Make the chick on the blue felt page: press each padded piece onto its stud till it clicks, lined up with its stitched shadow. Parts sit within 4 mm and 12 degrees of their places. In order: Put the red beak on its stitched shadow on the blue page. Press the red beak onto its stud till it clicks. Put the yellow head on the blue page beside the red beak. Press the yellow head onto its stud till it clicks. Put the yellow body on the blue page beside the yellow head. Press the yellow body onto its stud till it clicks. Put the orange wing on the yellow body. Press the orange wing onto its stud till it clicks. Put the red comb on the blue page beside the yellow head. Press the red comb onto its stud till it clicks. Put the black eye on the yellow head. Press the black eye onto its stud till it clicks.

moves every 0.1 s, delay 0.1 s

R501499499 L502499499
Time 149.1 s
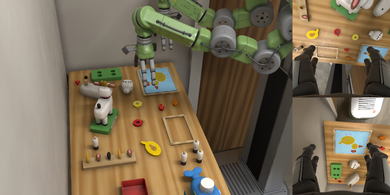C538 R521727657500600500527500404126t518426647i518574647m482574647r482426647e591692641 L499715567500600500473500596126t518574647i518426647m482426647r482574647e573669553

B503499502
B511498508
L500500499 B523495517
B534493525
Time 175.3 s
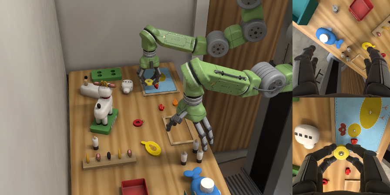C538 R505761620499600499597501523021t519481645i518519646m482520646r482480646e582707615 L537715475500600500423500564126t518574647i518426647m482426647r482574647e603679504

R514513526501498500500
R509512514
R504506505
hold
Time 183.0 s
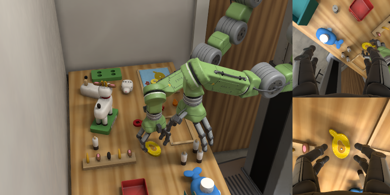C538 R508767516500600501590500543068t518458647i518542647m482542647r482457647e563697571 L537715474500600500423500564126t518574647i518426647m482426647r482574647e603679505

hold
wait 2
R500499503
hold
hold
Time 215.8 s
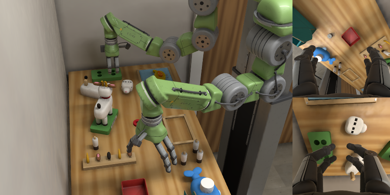C538 R456752629500600500518500402028t519478647i518522647m482521647r482479647e530710606 L503715450501600500417500556126t518574647i518426647m482426647r482574647e568679488

B532499510
B523499507
B513499504
hold
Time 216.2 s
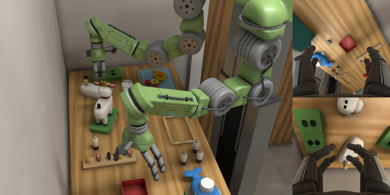C538 R443752620500600500520500402028t519478647i518522647m482521647r482479647e516710599 L495715443501600500415501553126t518574647i518426647m482426647r482574647e558679481

hold
hold
hold
hold
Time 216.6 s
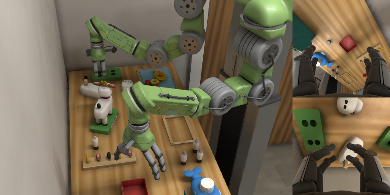C538 R444752620499600500520500402028t519478647i518522647m482521647r482479647e515710598 L496715443500600500415500553126t518574647i518426647m482426647r482574647e557679481

hold
hold
hold
hold
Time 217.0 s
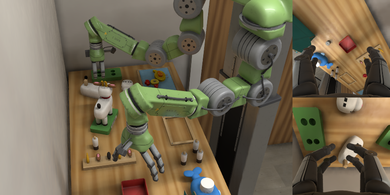C538 R443752620500600500520500402028t519478647i518522647m482521647r482479647e514710598 L495715443501600500415501553126t518574647i518426647m482426647r482574647e556679481

hold
R498500502
R493502506
R484505516500501500500
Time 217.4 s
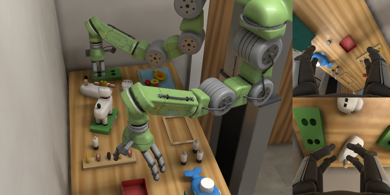C538 R442752621500600500520500402028t519478647i518522647m482521647r482479647e514710598 L495715443500600500415500553126t518574647i518426647m482426647r482574647e556679481

R474509527500502500500
R464514537500503500500
R458519543500503501500
R460521541501503501500
